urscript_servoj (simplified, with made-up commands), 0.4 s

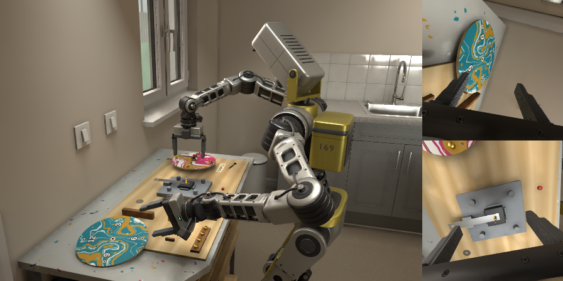R joints 109 1 -117 70 -61 74 -43, 487 22 161, 0 0 -100, -97 -23 0, 110. L joints 106 126 -139 131 -20 -27 2, 350 465 113, 90 22 -37, 34 15 93, 79. Torso joints 420. Base. Camera -228 1180 651, 45 -84 -30, -88 -47 1
right: servoj([1.9089, 0.0185, -2.0456, 1.2248, -1.0733, 1.2840, -0.7562])
right: rq_move(0)
left: servoj([1.8566, 2.1980, -2.4179, 2.2880, -0.3475, -0.4670, 0.0370])
left: rq_move(71)
set_torso([0.420])
set_base([0.000, 0.000, 0.0000])

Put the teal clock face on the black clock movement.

right: servoj([1.9098, 0.0189, -2.0452, 1.2250, -1.0729, 1.2848, -0.7562])
left: servoj([1.5419, 1.9702, -2.2825, 2.2757, -0.6919, -0.6865, 0.5157])
set_base([0.000, 0.000, -0.0002])
